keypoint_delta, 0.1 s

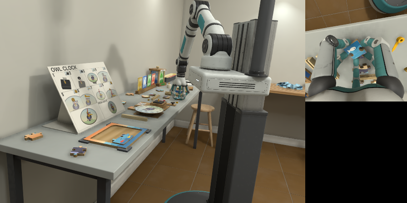R 211 372 1740, 0 100 -1, -99 0 -14, 50, tips 0 -34 146, 30 -10 147, 19 27 146, -19 27 146, -30 -10 147. Base. Camera 388, 1 23 97, 100 -6 0

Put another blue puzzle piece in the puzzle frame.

R498478497496500499505500503t500502500i496501499m500498499r501497499l503500499 B500500500
